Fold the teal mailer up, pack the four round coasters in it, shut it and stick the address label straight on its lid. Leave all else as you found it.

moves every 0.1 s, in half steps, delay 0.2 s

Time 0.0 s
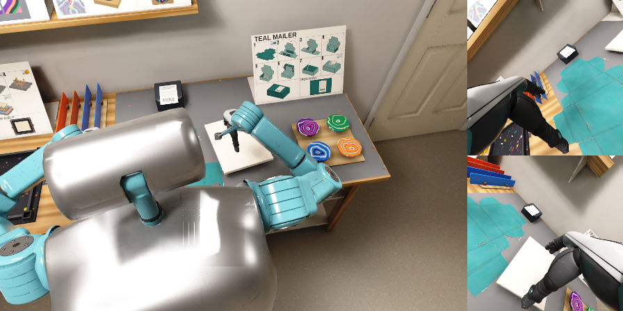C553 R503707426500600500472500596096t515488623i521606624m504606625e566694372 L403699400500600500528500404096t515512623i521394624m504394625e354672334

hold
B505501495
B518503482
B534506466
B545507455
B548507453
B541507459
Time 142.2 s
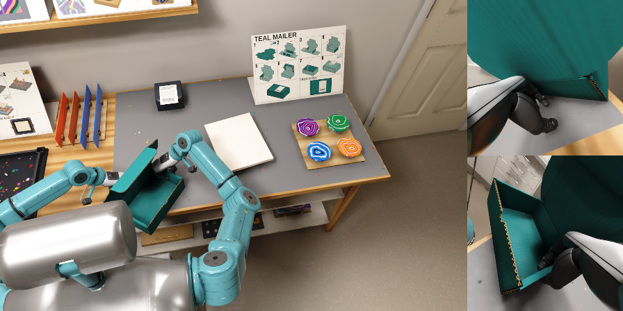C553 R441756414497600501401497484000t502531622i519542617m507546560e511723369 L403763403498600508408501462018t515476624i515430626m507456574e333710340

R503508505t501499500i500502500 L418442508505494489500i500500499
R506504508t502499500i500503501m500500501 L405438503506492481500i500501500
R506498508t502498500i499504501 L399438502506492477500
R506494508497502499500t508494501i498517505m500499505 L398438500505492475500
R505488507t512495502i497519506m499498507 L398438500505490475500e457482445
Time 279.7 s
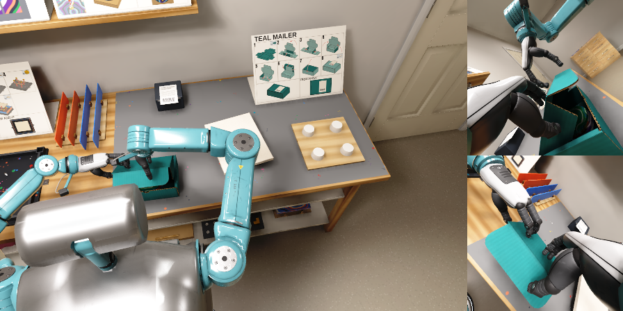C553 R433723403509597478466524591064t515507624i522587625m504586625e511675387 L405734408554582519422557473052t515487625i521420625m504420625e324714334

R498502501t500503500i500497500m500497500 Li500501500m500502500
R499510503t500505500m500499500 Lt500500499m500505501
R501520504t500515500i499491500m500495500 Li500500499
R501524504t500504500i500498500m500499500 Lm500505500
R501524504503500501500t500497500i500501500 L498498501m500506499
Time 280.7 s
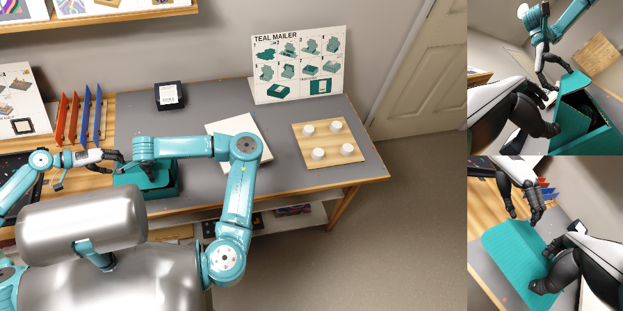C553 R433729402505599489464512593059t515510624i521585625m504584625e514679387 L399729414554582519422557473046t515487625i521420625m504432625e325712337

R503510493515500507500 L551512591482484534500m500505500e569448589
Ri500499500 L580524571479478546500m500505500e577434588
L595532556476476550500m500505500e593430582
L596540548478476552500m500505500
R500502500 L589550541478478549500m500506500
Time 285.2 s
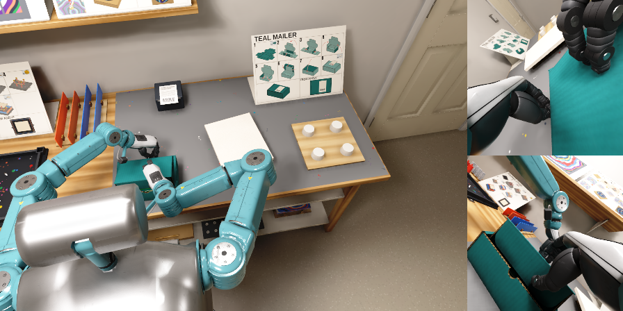C553 R433740403478588542459452578041t516519624i521576625m504575625e523694384 L424754436500600500417500445000t515456624i522446625m504450625e362699367

R485506489489500495500t500501500i500501500m500501500
R488508489476500487500t500500499i500501500m500501500
R493512493466500482500t500499500i500502500m500502500
R497516495466500482500
R499520496471500486500e489480505
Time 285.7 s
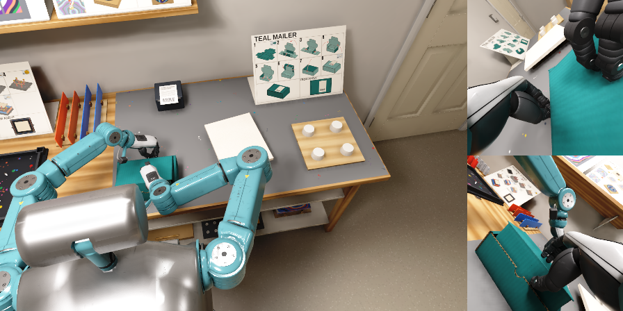C553 R431742401485595529456468584045t516518624i521578625m504577625e519691386 L424754436500600500417500445000t515456624i521446625m504450625e362699367

R499524496479500490500
R501524497488498494500
R501518497493498497500 Li500502499
R500512500
hold
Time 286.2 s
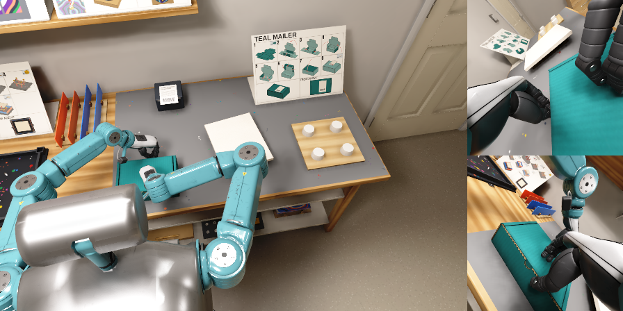C553 R431747399493599513454485587047t516516625i521579625m503579625e517689386 L424754436500600500417500445000t515456624i521446625m504450625e362699367

Rm501498500
hold
R502504499499500498500
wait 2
R502468496t500505500i500495500m500495500 L497474514t499500500i500501500m500499500e508480504
R510434493 L495444525500498500500t499507500i500495500m500492500e514464510
R540422502499492498500t500505500i500495500m500495500 L495414521502496499500t499515500i500489500m500485500e503452508
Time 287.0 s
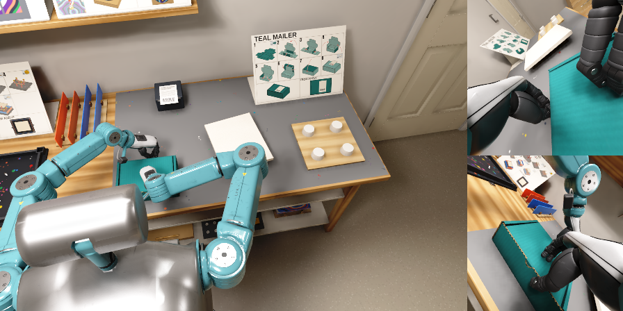C553 R432745399494599512454486588045t516517625i521578626m504577625e518688386 L424753437500600500417500445000t515456624i521446625m504450625e363698367

R577438505496484498500t500504500i500495500m500495500 L490404507504492499500t499517500i500487500
R602452510495478496500t499504500i500495500 L469416504515474497500m500489500
R613462512495474496500t499504500i500494500m500495500e632472424 L449440506523458494500t501506500i500496500
R616470513494474495500t500505500i500494500m500495500 L436464505528450491500
R617476511494474495500t500505500i500494500m500495500 L437476504529448492500
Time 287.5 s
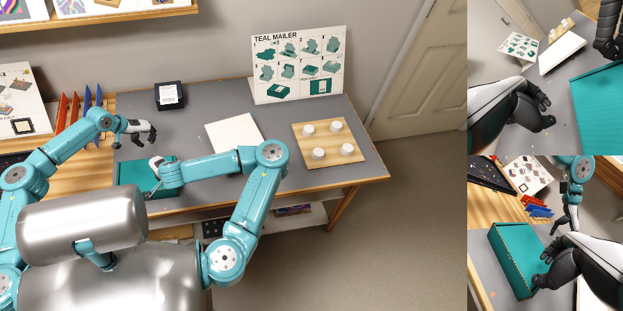C553 R448731400494599509443489581031t515523625i521570626m504570625e542678375 L419733441501600507425505434025t514473624i521433625m504434625e353687365

R616484513494474495500t500505500i500494500m500495500 L440486505529448492500
R613486512495474496500t500505500i500494500m500495500 L439486510530448491500
R612490510497476495500t500505500i500494500m500495500 L437490512530446491500
R611494509495476493500t500505500i500494500m500495500 L439490513530446491500
R611496509495474493500t500505500i500494500m500495500 L439494513530446491500
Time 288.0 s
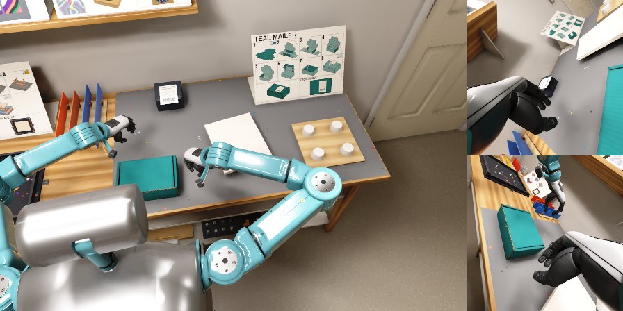C553 R479725403496600504425495566016t515531625i521561626m504562625e565679351 L402727443498594534463531412027t515474624i521432625m504432625e338688357

R603498509494476495500t500505500i500494500m500495500 L438496516530446491500
R565498506496484498500t500506500i500494500m500495500 L439500518530446494500
Rt500506499m500495500 L440502519530446494500e520532508
Rt500506499m500495500 L439504520530446494500e524530510
R497502499501500497500t501509497i499493497m500497499 L442504518530450494500e528528512
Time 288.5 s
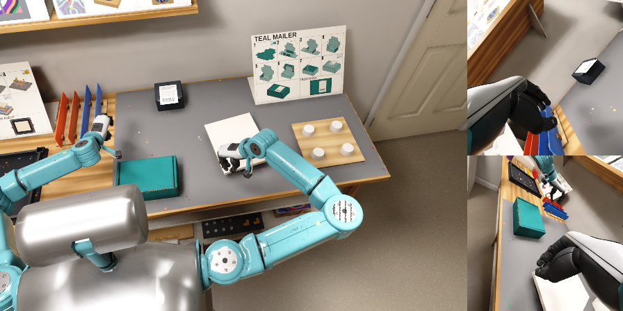C553 R502724405499600500415499552000t515538625i521552626m504554625e571682340 L386726448483583554509555417027t515474624i521432625m504432625e339698356

R500500500t502521491i498485493m500494496 L465502509519468496500
Rt503525488i498482491m500493495 L488500504
R500500500t502516494i499488495m500497498
Rt502507498i501494498m500500501
Rt501500500i501498500m500502502
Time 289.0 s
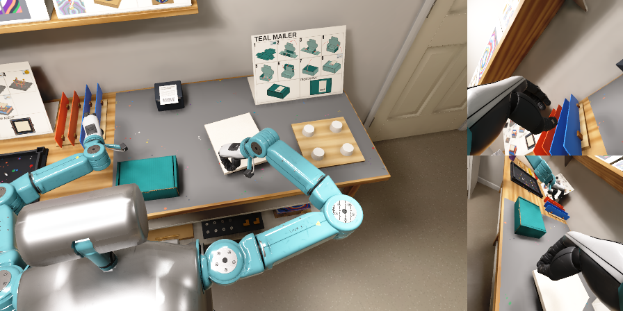C553 R502724405500600500415500552000t514544623i521551625m504550624e571682340 L376726451470574560533567434027t515474624i521432625m504432625e343701358

Ri500498499
Rt501500499i500498499m500501500 B501499499
B505496490
B514492473
B523486456
B529482444
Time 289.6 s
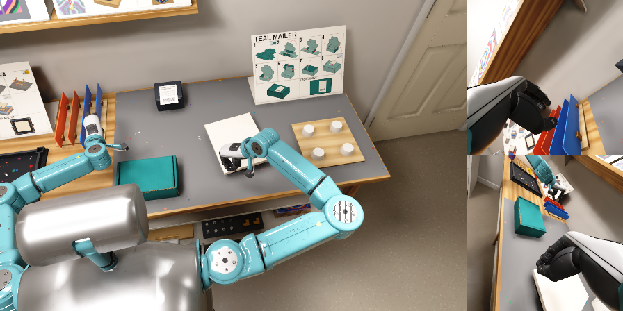C553 R505724405500600500416500554000t514542623i522551626m504552625e574682339 L380725454471574561532567433027t515474624i521432625m504432625e347701364

B531480439
Ri499498499 B530481442
B525484451
Rt501502500 B517490466
B507496485
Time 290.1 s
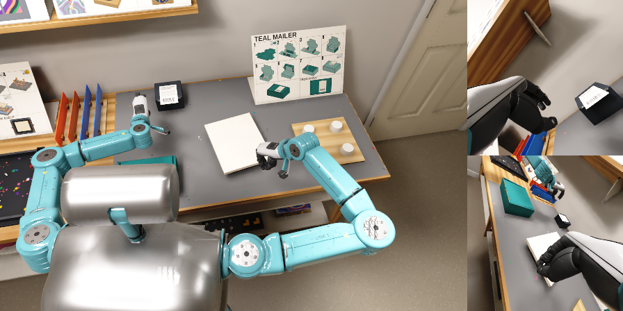C553 R540725406500600500430500571000t514542623i522551625m504552625e591682327 L430726482485574565516567428027t515474624i521432625m504432625e374701399

hold
hold
hold
hold
hold
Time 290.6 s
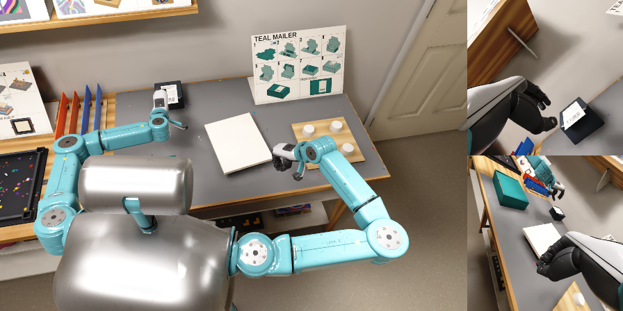C553 R544724405500600500432500573000t514542623i521551625m504552625e593682325 L435726484487574566514567427027t515474624i521432625m504432625e378701403

hold
L506500540
L508500572
L508500558
hold
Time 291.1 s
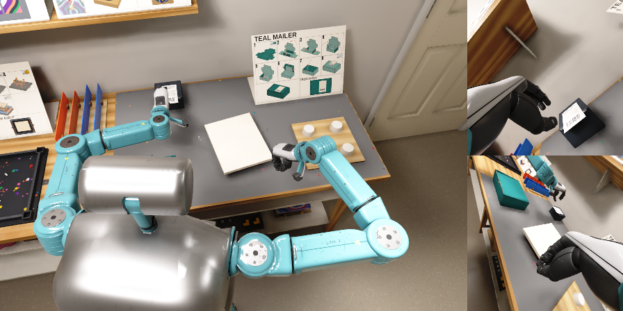C553 R544725405500600500432500573000t514542623i521551625m504552625e593682325 L436726493487574566514567427027t515474624i521432625m504432625e382701404

hold
hold
hold
L496528512
L493556522500502500500e511518498
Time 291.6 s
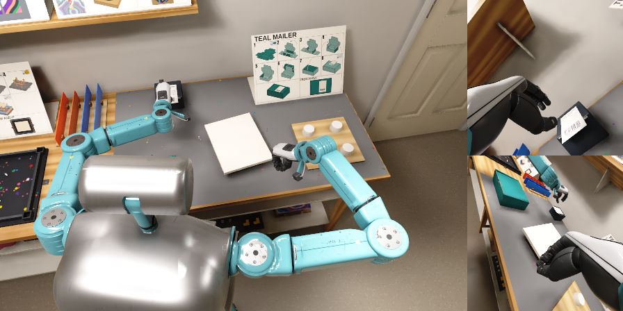C553 R544725405500600500432500573000t514542623i521551625m504552625e593682325 L436726494487574566514567427027t515474624i521432625m504432625e384701404

L491568526
L491562526
L493548522
L494532519
L497524517
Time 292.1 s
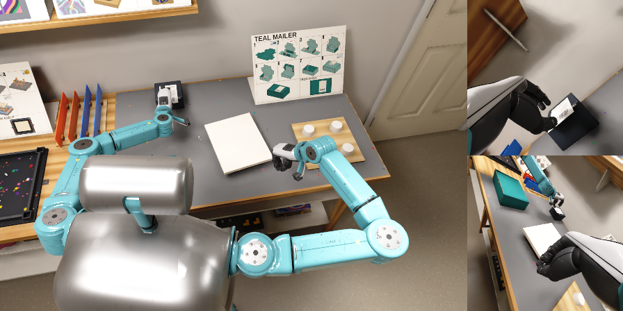C553 R544725405500600500432500573000t514542623i521551625m504552625e593682325 L434741500488574566513567427027t515474624i521432625m504432625e388707403

L497520517
L497518517
L497516514
L498510508
hold
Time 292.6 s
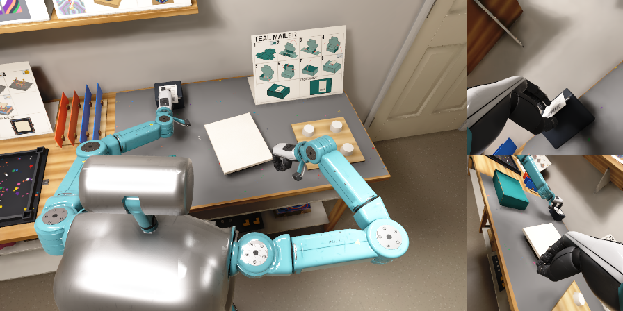C553 R544725405500600500432500573000t514542623i521551625m504552625e593682325 L433746504488574566514567427027t515474624i521432625m504432625e393709403

hold
hold
Lt500496500i500504500m500505500
hold
Li500504500m500505500
Lt500497500i500504500m500505500
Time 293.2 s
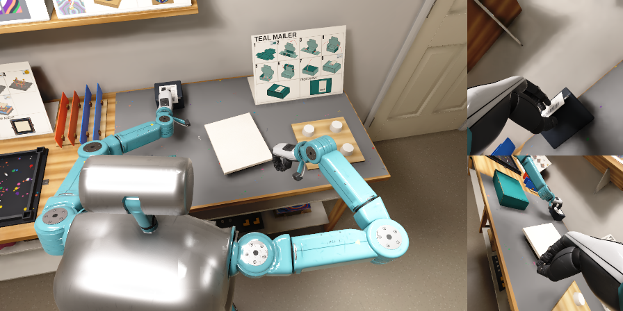C553 R544725405500600500432500573000t514542623i521551625m504552625e593682325 L434746505488574566514567427021t515472624i521435625m504436625e393710403

Lt500497500i500504500m500505500
Li500505500m500505500
Lt500497500i500505500m500505500
Lt500497500i500505500m500505500
Li500505500m499500500
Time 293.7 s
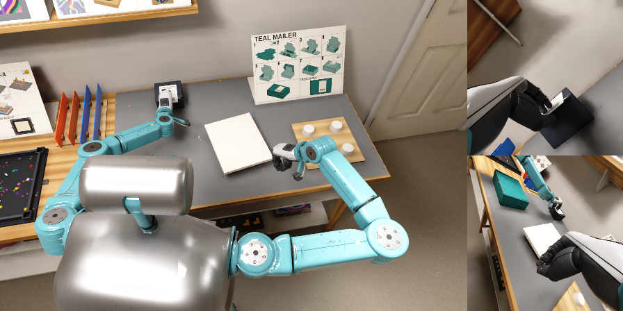C553 R544725405500600500432500573000t514542623i521551625m504552625e593682325 L434746505488574566514567427011t515468624i521442625m504443625e393710403

Lt500496500i500505500m500500499
Lt500501500
Lt500496499i500502499m500503499
Lt501493498i499504498m500504499
hold
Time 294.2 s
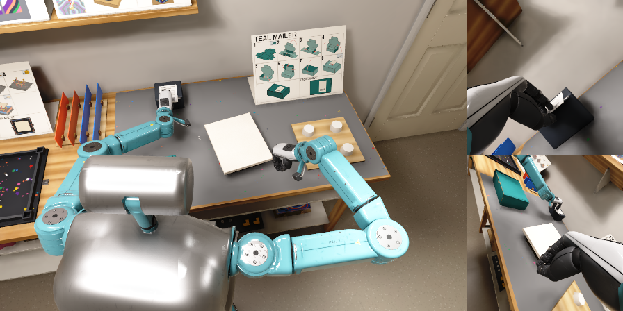C553 R544725405500600500432500573000t514542623i521551625m504552625e593682325 L434746505488574566514567427008t515468624i521446626m504444625e393709403

hold
Lt500495499
L498500501500500500500t500496499m500504499
L498490501506500501500
Ri500497500 L498480501508500502500t500494498i500505498m500505498
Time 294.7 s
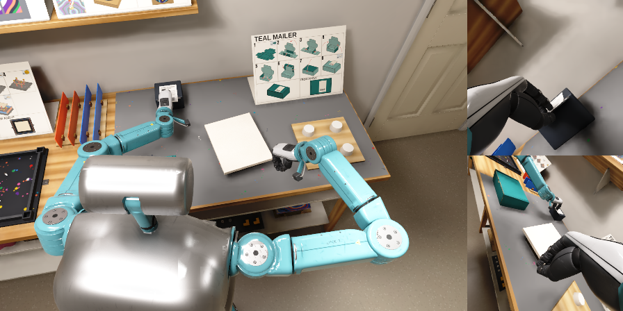C553 R544725405500600500432500573000t514542623i521551625m504552625e593682325 L434745505488574567513568428004t515465624i521446625m504445625e393709403

L500476500511500502500t500494498i500505498m500503499
L500466500514500503500t500494498i500505498e495488503
L500454500519500504500
L499442503522500504500m500502499
Rt501503500i499497499 L501442502524500503500
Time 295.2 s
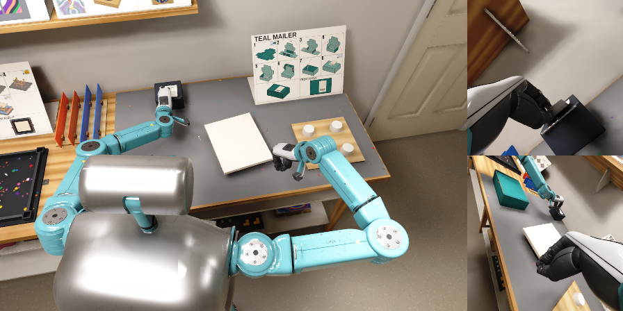C553 R544724405500600500432500573000t514542624i522551626m504552625e593682325 L433736505486564576511577438000t515461623i521449624m504448624e391708404

L499440503525500505500
L501442502525500505500
L500454500519500504500
Rt501503499m500499500 L500478500
L498494501t500496499
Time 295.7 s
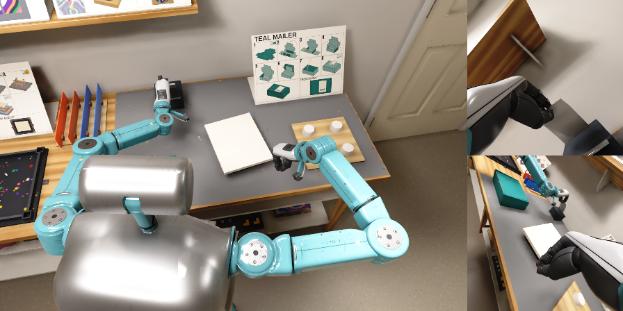C553 R544725405500600500432500573000t514542624i521551626m504552625e593682325 L433721506484547587509588453000t515461623i521449624m504448624e390706404

hold
Ri500497499 Lm501503499
hold
Lt500495499
hold
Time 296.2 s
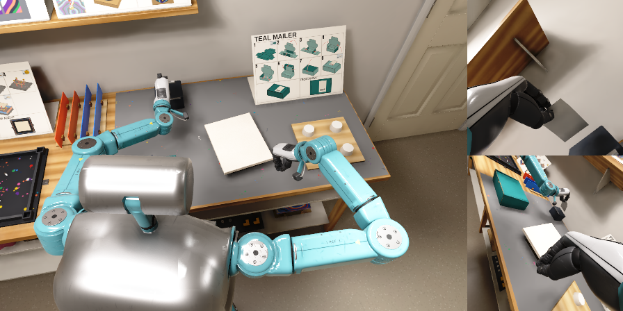C553 R544725405500600500432500573000t514542624i522551626m504551625e593682325 L433721506484547587509588454000t515461623i521449624m505449624e390705404

L497502499i500504499
hold
Lm500503498
Rt501502499
hold
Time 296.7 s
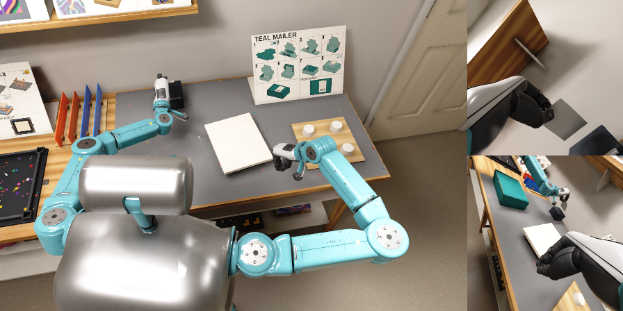C553 R544725405500600500432500573000t514542624i522551626m504551625e593682325 L433721506484547587509588454000t515461623i521449625m505449624e390706404

L505498494e498494501
L526496460500508500500e480494499
L551494426500516500500e465498495
L562494406500520500500e464504493
L567496403500522500500e474506494
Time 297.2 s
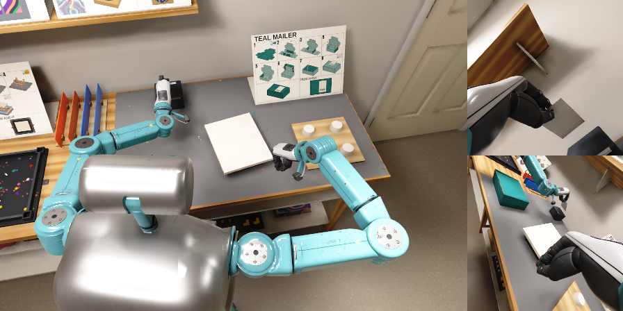C553 R544724405500600500432500573000t514542624i522551626m504551625e593682325 L438720498489547588506588453000t515461623i521449625m505449624e386705404

L567496403500522500500e482504495
L567492403500520500500e492504496
L565492404500520500500e501506497
L568494405500522500500e507508500
L568494405500522500500e513508501
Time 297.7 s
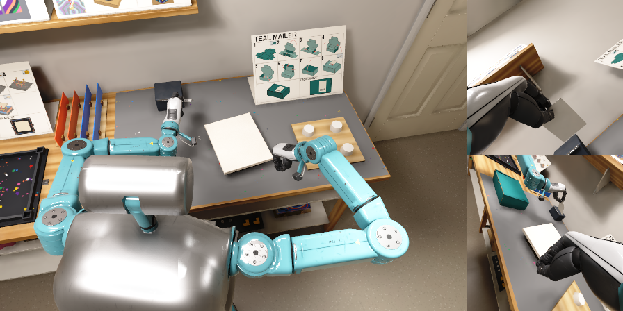C553 R544724405500600500432500573000t514542624i522551626m504551625e593681325 L458719470507547588496588453000t515461623i521449625m505449624e382706402

L568494405500520500500e521508502
L565492404500520500500e526508502
L562494411500520500500e528510502
Rt501503499 L539496444500514500500
L515500480
